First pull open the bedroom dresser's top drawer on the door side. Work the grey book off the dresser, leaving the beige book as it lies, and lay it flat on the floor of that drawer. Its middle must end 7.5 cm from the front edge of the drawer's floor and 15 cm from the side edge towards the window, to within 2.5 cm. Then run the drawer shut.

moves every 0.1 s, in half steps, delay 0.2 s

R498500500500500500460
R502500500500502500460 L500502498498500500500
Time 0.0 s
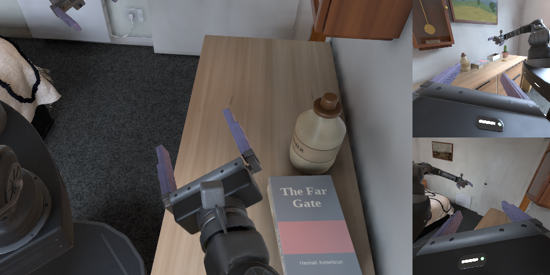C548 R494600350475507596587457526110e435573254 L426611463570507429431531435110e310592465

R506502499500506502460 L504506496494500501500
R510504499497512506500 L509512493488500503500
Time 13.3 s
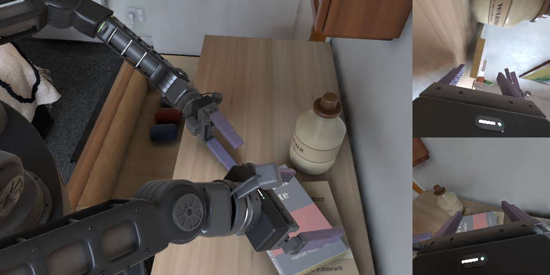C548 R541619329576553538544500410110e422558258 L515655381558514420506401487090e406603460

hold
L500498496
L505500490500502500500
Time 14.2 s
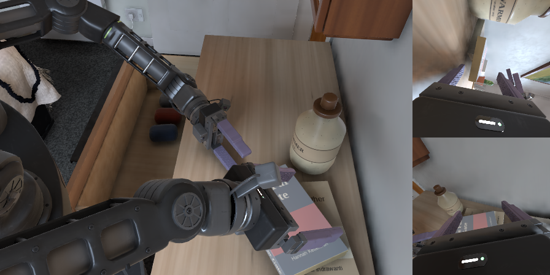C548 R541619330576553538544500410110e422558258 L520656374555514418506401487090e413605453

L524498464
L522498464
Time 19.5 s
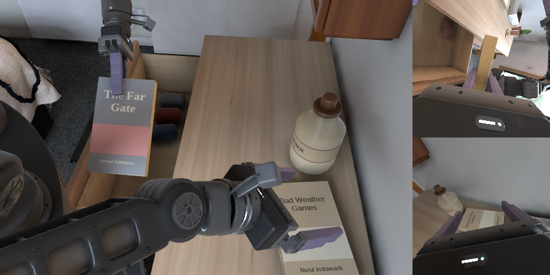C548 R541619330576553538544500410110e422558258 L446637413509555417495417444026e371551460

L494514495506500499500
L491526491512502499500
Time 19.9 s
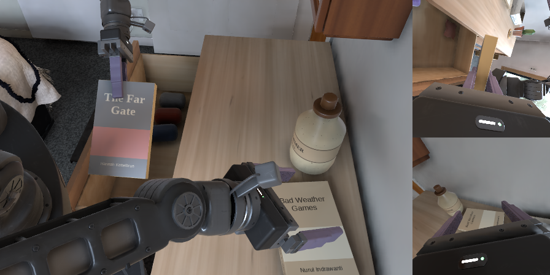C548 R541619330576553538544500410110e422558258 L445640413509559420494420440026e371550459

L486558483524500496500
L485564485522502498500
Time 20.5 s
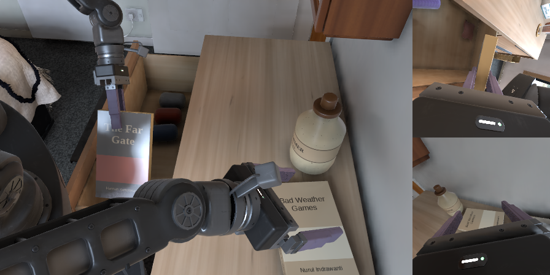C548 R541619330576553538544500410110e422558258 L442661408510577437492437422026e375548456

L491574493e530552527
L490570495e526552525
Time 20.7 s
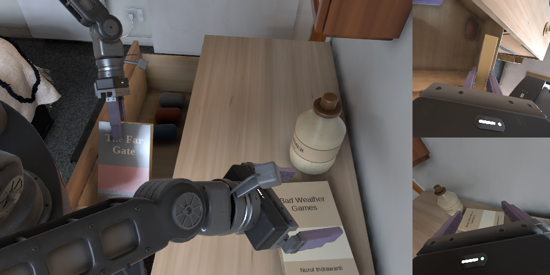C548 R541619330576553538544500410110e422558258 L441670407510577437492438422026e378552458

L490566495e524552520
L492556495e518548518
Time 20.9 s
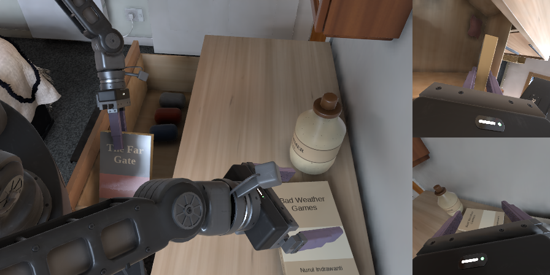C548 R541619330576553538544500410110e422558258 L440679406510578438492438422026e382558461

L494542495e515536511
L494526495e509524507
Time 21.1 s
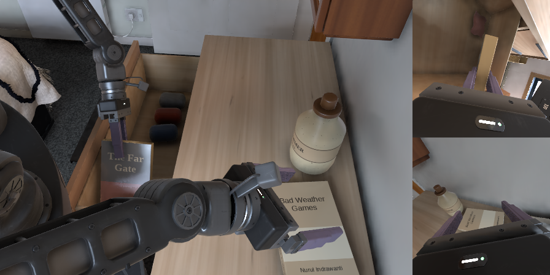C548 R541619330576553538544500410110e422558258 L440686406510578438492438422026e385563463

L498514496e506516505
L498508498e502512504
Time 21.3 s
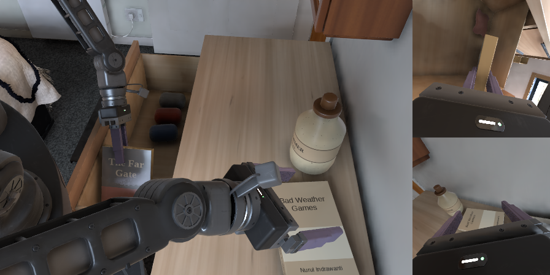C548 R541619330576553538544500410110e422558258 L439691405510578438492438422026e388569465

L498504498500500500510e500508504
L498500498
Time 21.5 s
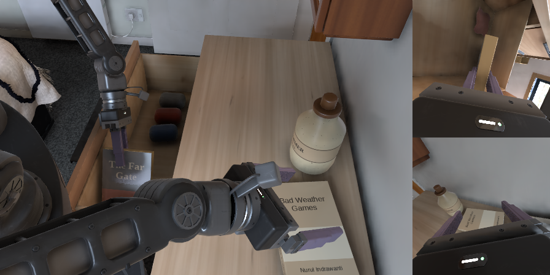C548 R541619330576553538544500410110e422558258 L439693405510578438492438422026e388570465

hold
hold
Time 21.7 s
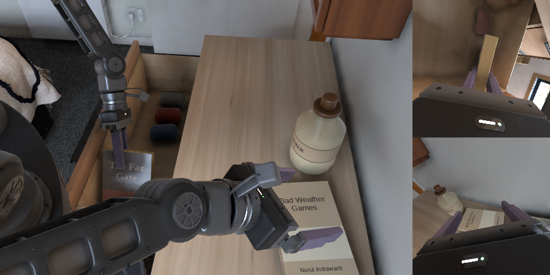C548 R541619330576553538544500410110e422558258 L439693405510578438492439421026e388570465

hold
hold
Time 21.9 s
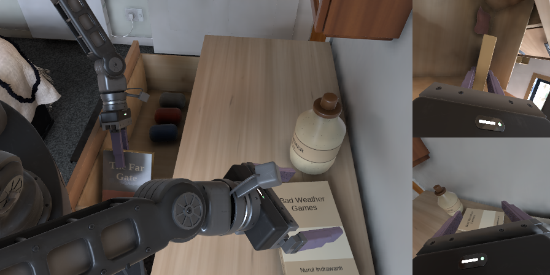C548 R541619330576553538544500410110e422558258 L439693405510578438492438422036e388570465

L498500502500500500497
L498502504500502502500
L495502506497506506500
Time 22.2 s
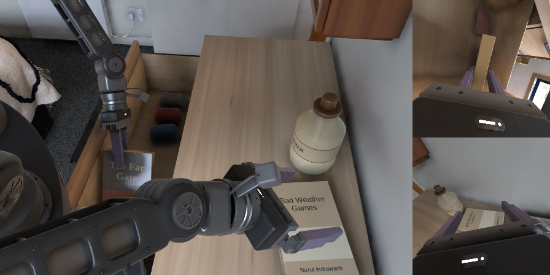C548 R541619330576553538544500410110e422558258 L439693405510578438492438422036e388570465

L493506509495510512500
L492510517494512516500
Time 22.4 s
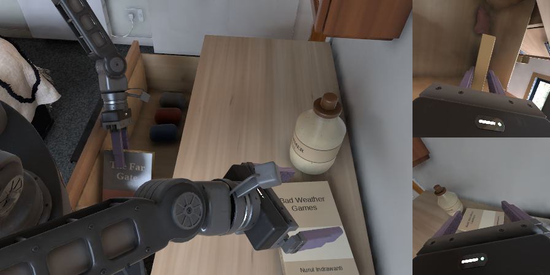C548 R541619330576553538544500410110e422558258 L439694405507577437492437422033e389571465

L492516523496514518500
L493520527496516518500
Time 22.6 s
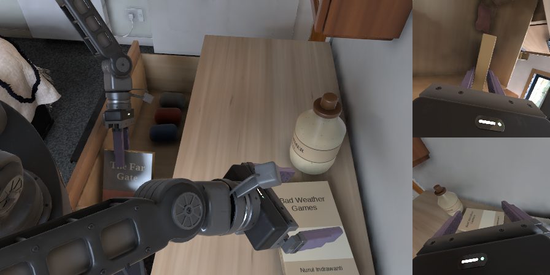C548 R541619330576553538544500410110e422558258 L438695407500576435492435424033e392574464

L495528534498514516500
L496536540501510510506
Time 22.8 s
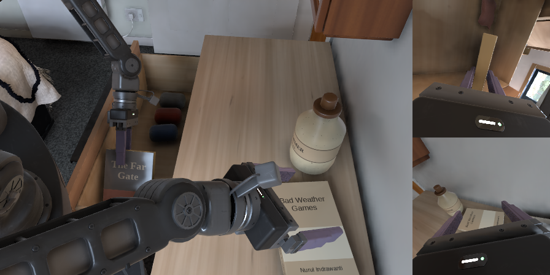C548 R541619330576553538544500410110e422558258 L438697409493575434493434425033e394575464

L500544542499506506500
L504550543500502502509
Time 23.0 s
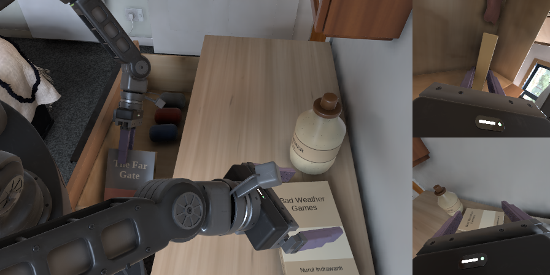C548 R541619330576553538544500410110e422558258 L438700414485574435493433426033e398579463

L504554541
L503554536
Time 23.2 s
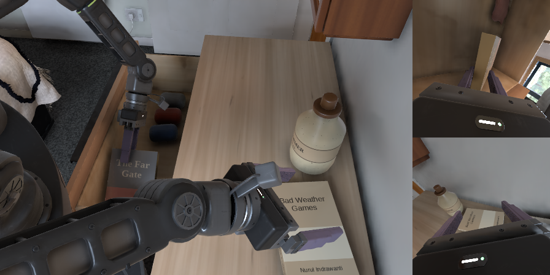C548 R541619330576553538544500410110e422558258 L438707419482573434493432427043e401588463

L501554530
L503550526
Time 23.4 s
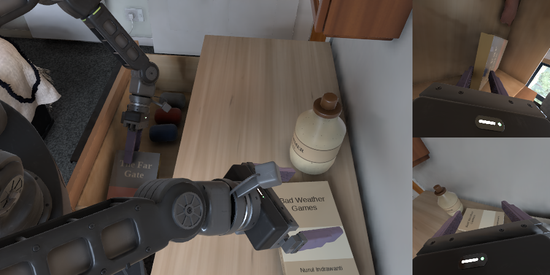C548 R541619330576553538544500410110e422558258 L438712423483573434493433427043e401591463

L502538518
L501530514502500498511
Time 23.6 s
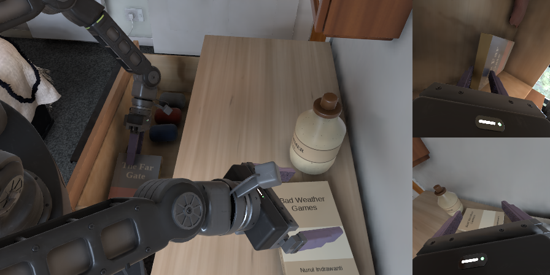C548 R541619330576553538544500410110e422558258 L439719426482573434493433426043e402600462

L501520514504500498500
L502512516506500499500
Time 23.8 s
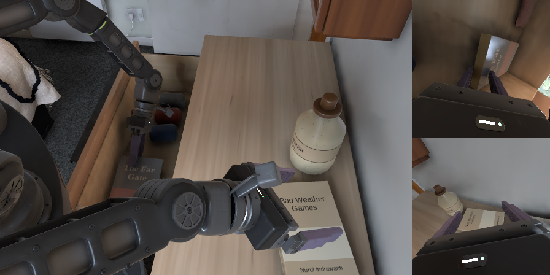C548 R541619330576553538544500410110e422558258 L439723428483574435493433426043e403604462

L502504518508500499500e496498504
L502502520510500499500e498494504
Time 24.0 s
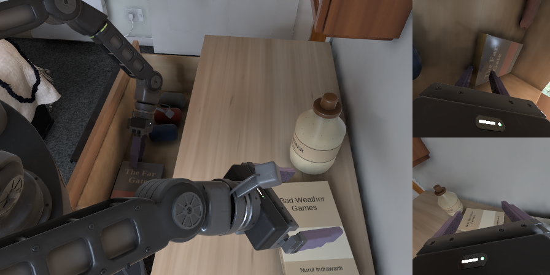C548 R541619330576553538544500410110e422558258 L440724430483575436492434425054e403604462

L502500522510500499500e500486500
L502500518510500499500e504488498
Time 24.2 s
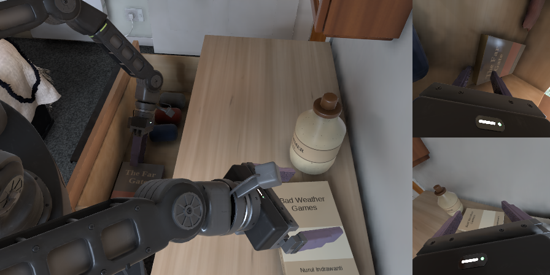C548 R541619330576553538544500410110e422558258 L440725432483577439492437422054e403604462

L500500516508500499500e504486496
L499500510506500499500
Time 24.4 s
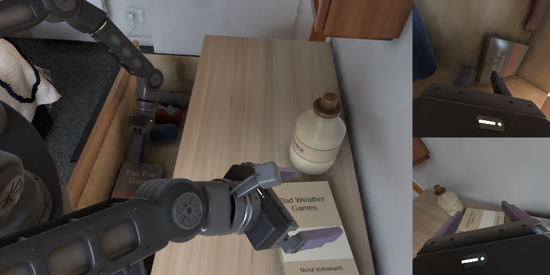C548 R541619330576553538544500410110e422558259 L440725434483579441492439421054e403603462

L500500504
hold
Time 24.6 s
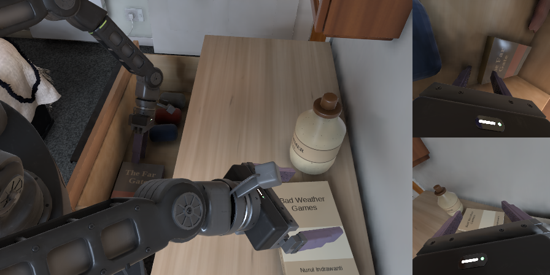C548 R541619330576553538544500410110e422558258 L440725435484581444492442419054e403602462

hold
hold
L500488500
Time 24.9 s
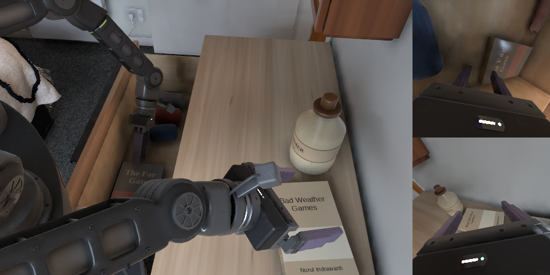C548 R541619330576553538544500410110e422558258 L440725436484581444492443419054e404601462

L502476502
L506456505
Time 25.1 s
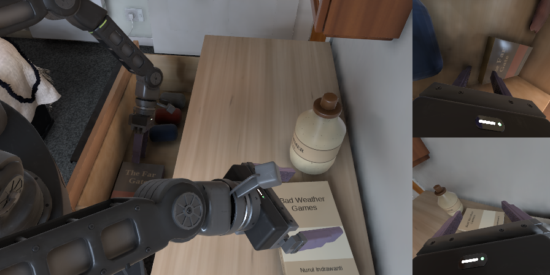C548 R541619330576553538544500410110e422558258 L440725436484581444492442419054e404601462

L508440505
L508424503
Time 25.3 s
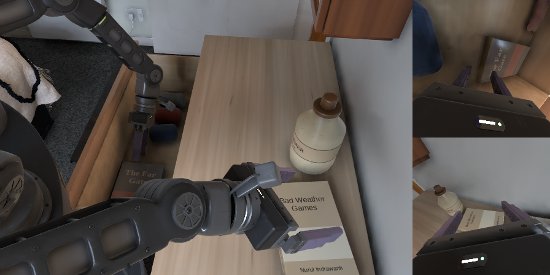C548 R541619330576553538544500410110e422558258 L441721436484581444492443419054e403599462

L508414501498496500460
L500412498492490497460e467440513
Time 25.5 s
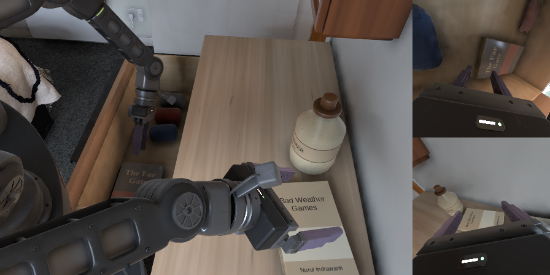C548 R541619330576553538544500410110e422558258 L442712436484582444492443418054e402590462

L491416493488486497460e452446519
L481418490484480496500
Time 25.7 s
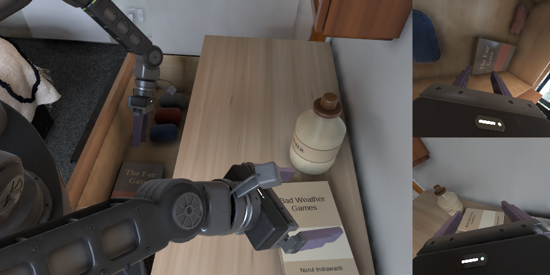C548 R541619330576553538544500410110e422558258 L443702436487581442494441419054e399582463

L475418484480474494500
L474418481478472494460
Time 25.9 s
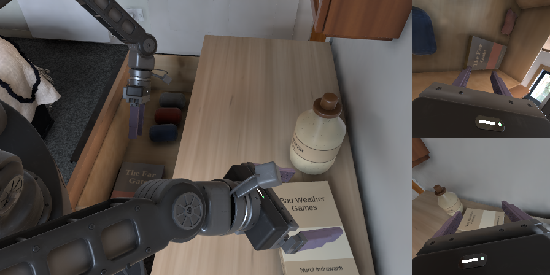C548 R541619330576553538544500410110e422558258 L441693435493578437499437422047e392576465

L471418483476470494462
L471420483477470492500
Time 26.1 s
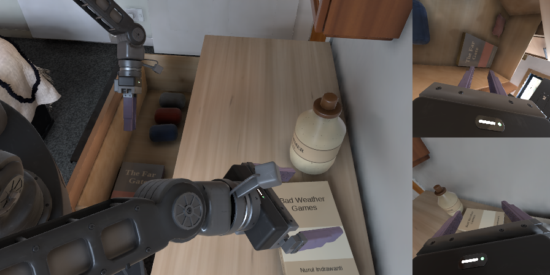C548 R541619330576553538545500410110e422558258 L438684433502573431506432427029e384570467

L467422485479470492500
L461436492482470494500
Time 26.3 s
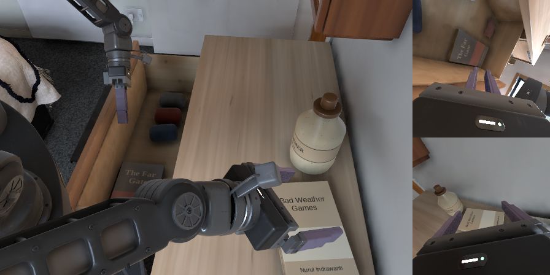C548 R541619330576553538544500410110e422558258 L435675431512567426512425434013e375564468

L452452501486468497500e416466492
L439474510490466497500
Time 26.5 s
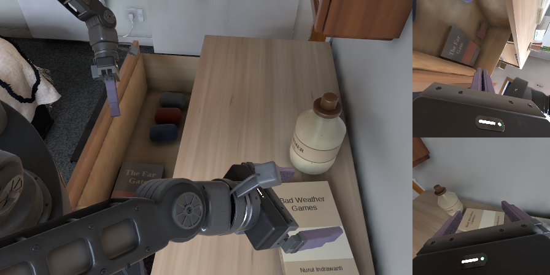C548 R541619330576553538545500410110e422558258 L431668430522562425517421441000e366559467

L428490519494464497500
L423500525496464498500
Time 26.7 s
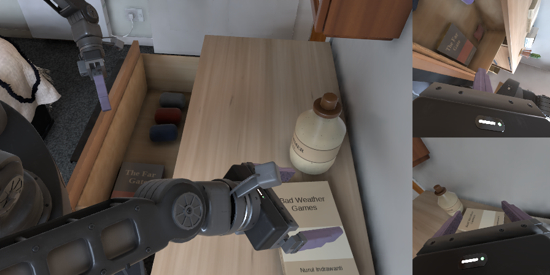C548 R541619330576553538545500410110e422558258 L427665431530559425522419445000e361557466

L421508527498464500500
L427516527500466500500
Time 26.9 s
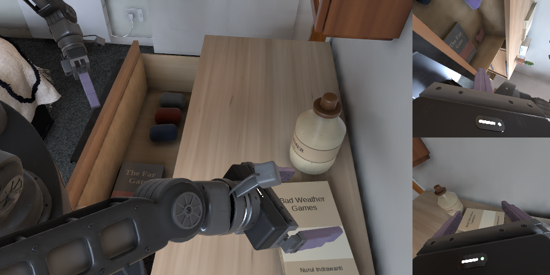C548 R541619330576553538545500410110e422558259 L416664434544558431531418451000e348552463

L435524524500468500500
L452542516500470500500
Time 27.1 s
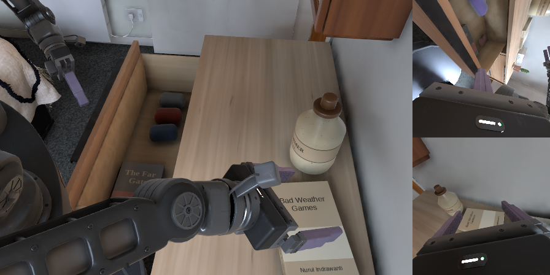C548 R541619330576553538545500410110e422558259 L408666437553558438537418456000e342550461

L473560511500474500500
L494574503498478500500
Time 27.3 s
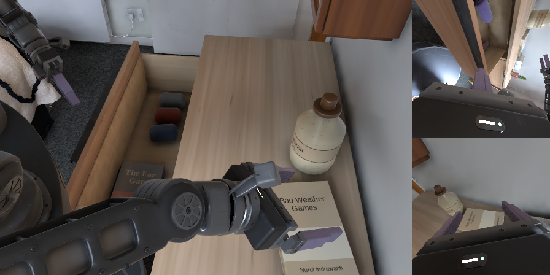C548 R541619330576553538544500410110e422558259 L402670439560557445542418461000e337552461

L508582499500482502500e470578539
L522572498502486502500e477574532
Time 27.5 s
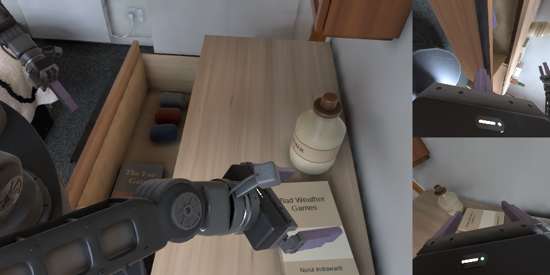C548 R541619330576553538545500410110e422558259 L401679440565557449545418465000e334559465

L532552497502488500500
L543530494
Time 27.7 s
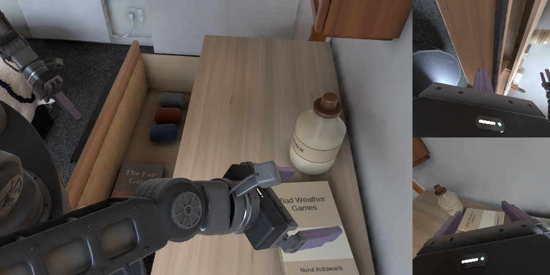C548 R541619330576553538545500410110e422558258 L404687440567557453547418468000e331568469

L549514495
L549504495500498502500
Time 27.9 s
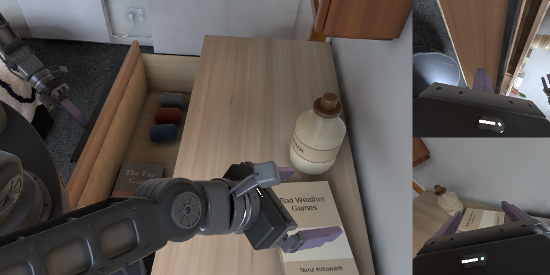C548 R541619330576553538545500410110e422558259 L408691439569557455548418469000e331573471

L549500495
L549498495
